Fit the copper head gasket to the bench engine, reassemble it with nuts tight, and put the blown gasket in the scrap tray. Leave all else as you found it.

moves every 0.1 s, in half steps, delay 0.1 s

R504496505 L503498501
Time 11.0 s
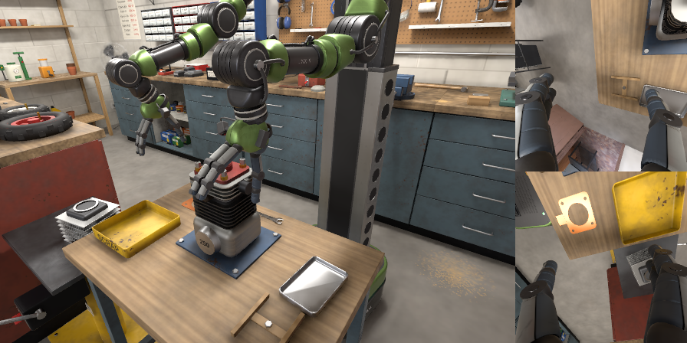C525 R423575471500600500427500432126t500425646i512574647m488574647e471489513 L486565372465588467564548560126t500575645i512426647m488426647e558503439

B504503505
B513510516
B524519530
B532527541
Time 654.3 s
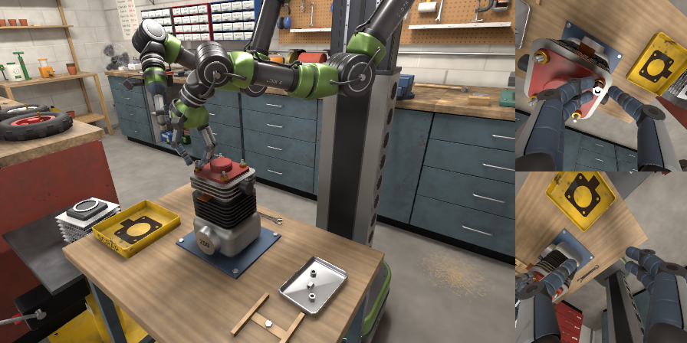C525 R431554458500600500472500596070t500455645i512543647m488543646e494535514 L460567419500600498403500524019t500519645i512482646m488482647e558523445

hold
hold
L506500498502458499500t500496500i500504500m500504500
L505500496503422501500t500495500i500505500m500505500
L505500496503422501500t500495500i500505500m500505500
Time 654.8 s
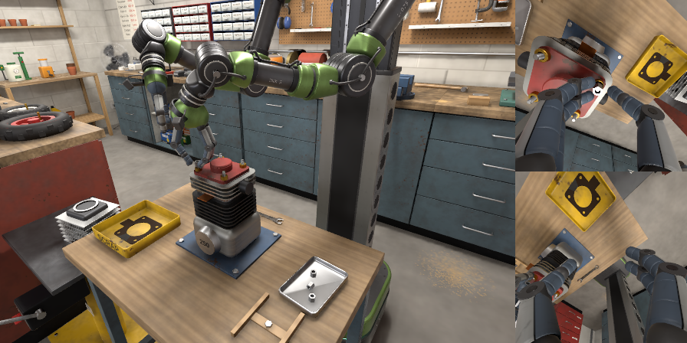C525 R431554458500600500472500596070t500455645i512543647m488543646e494535514 L460567418501600499401501515016t500517645i512484647m488484647e558523445

Lt500495500i500505500m500505500
L503496501501484502500t500495500i500505500m500505500
L503498501500508500500t500495500i500500499m500505500
L502498504498550501500t500498499i500502499m500502499
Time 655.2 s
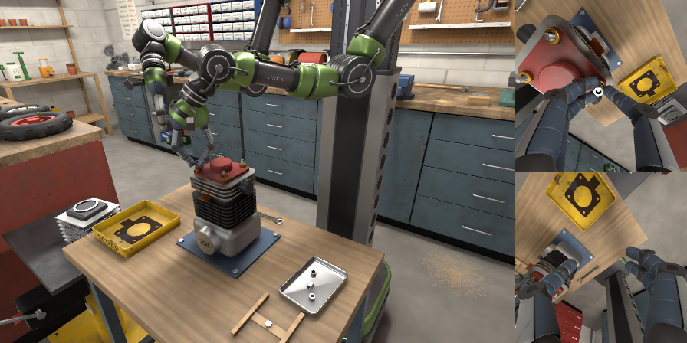C525 R431554458500600500472500596070t500455645i512543647m488543646e494535514 L460567418500600500401500487006t500511646i512488647m488488647e559525447

L502500504496594500500t500494497i500506498m500505498
L504498505494628502500t500492496i500509497m500507497
L504498505493642503500t500491496i500509497
L506496504494646507500t500490495m500506497
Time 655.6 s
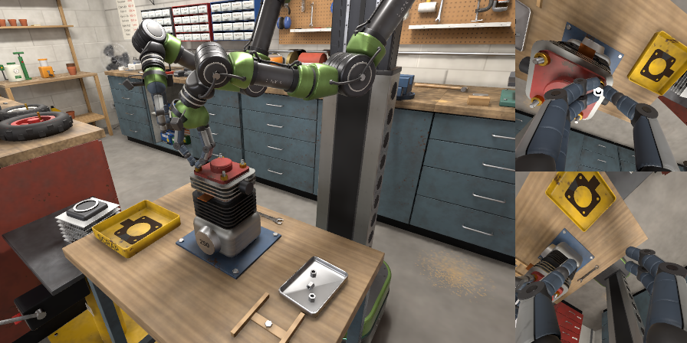C525 R431554458500600500472500596070t500455645i512543647m488543646e494535514 L461568419500600497407501536001t500510645i512491646m488491646e558523445

L506496504496648506500t500489495i500507497m500506497
L508496503499648507500
L507496501499648507500i500508497m500507497
L508496499501648508500
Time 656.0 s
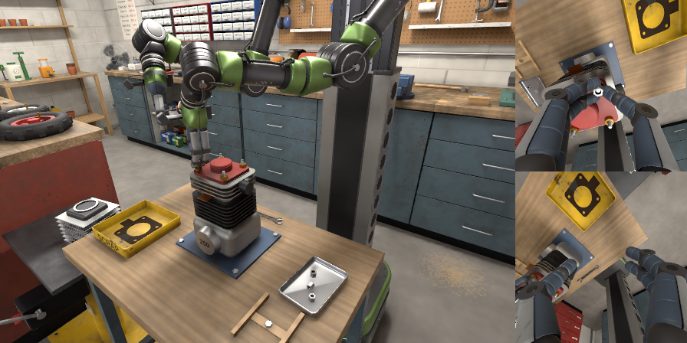C525 R431554458500600500472500596070t500455645i512543647m488543646e494535514 L461568419494600497463501593000t500509644i512491646m488491646e552517439

L507494497503640507500
L506494498502602506500
hold
L504494498500522500500
